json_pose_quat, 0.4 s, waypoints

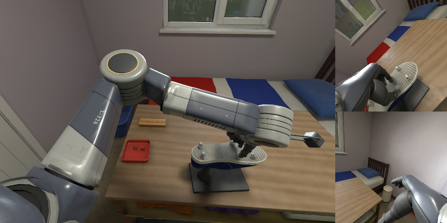R 302 -502 373, 61 8 -79, 60 -70 39, 96, tips 15 -12 123, 21 106 124, 4 106 125, -13 107 122, -28 104 102. L 496 -73 219, 0 0 -100, -99 -10 0, 13, tips 15 -27 124, 15 -66 125, 6 -44 74, -10 -41 66, -22 -40 59. Base. Head 22 39. Camera 112 30 636, 72 29 -63, 37 -93 0
{"right": {"position": [0.302, -0.502, 0.373], "rotation": [0.090, 0.867, 0.377, 0.312], "gripper": 0.096, "thumb": [0.015, -0.012, 0.123], "index": [0.021, 0.106, 0.124], "middle": [0.004, 0.106, 0.125], "ring": [-0.013, 0.107, 0.122], "little": [-0.028, 0.104, 0.102]}, "left": {"position": [0.496, -0.073, 0.219], "rotation": [0.001, -0.743, 0.670, 0.000], "gripper": 0.013, "thumb": [0.015, -0.027, 0.124], "index": [0.015, -0.066, 0.125], "middle": [0.006, -0.044, 0.074], "ring": [-0.010, -0.041, 0.066], "little": [-0.022, -0.040, 0.059]}, "base": [0.000, 0.000, 0.000], "head": [0.378, 0.683]}

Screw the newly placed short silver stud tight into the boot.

{"right": {"rotation": [0.091, 0.867, 0.377, 0.313]}, "left": {"position": [0.495, -0.073, 0.210], "rotation": [0.001, -0.782, 0.623, 0.001], "little": [-0.021, -0.040, 0.059]}}
